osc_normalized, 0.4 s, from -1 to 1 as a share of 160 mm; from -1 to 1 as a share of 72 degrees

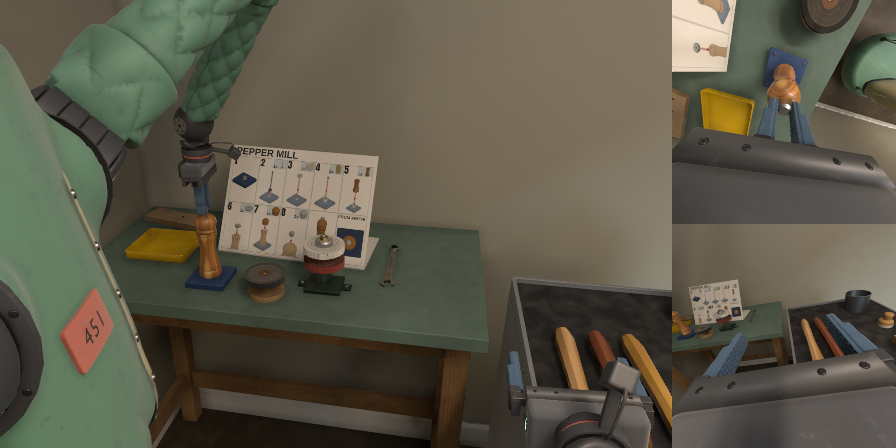R 648 16 290, 42 91 -7, 91 -41 8, 110. L 215 818 201, 0 0 -100, -32 -95 0, 18. Base. Camera 273 -435 721, 19 89 -42, 98 -21 -1

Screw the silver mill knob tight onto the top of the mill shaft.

[0.005, -0.001, -0.003, 0.000, 0.000, 0.000, -1.00, 0.003, 0.000, 0.000, 0.002, -0.003, -0.002, 0.40, 0.000, 0.000, 0.000]
